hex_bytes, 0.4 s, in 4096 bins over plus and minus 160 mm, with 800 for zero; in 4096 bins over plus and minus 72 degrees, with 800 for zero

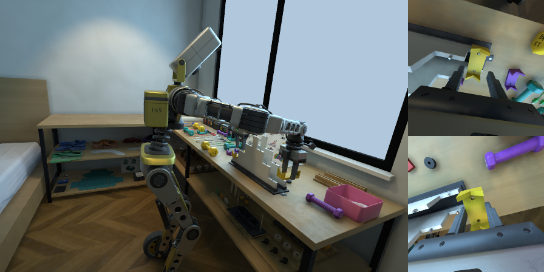R 399 361 818, 0 100 0, 36 0 -93, 41. L 247 355 1163, 12 99 6, -42 0 91, 52. Base. Camera 471, 2 25 97, 100 -8 0

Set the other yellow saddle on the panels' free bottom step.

8315606FC7F68057ADB85800800800800800800877800800800
